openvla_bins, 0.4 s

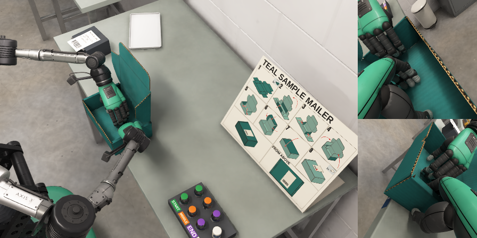R -162 91 1327, 14 50 86, -51 -70 49, 4, tips 16 49 120, 20 67 124, 4 69 124, -13 70 121, -28 71 109. L -244 -7 1409, 1 61 79, -51 -68 53, 53, tips 17 -11 124, 20 -79 125, 4 -78 125, -12 -81 122, -27 -83 109. Base. Camera 1947, -1 -61 -79

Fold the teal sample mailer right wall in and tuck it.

128 127 125 128 128 128 0 129 129 128 128 128 128 128 128 128 128 128 128 128 128 128 128 128 128 128 128 128 130 128 128 128 128 128 128 128 128 128 128 128 128 128 128 128 128 128 128
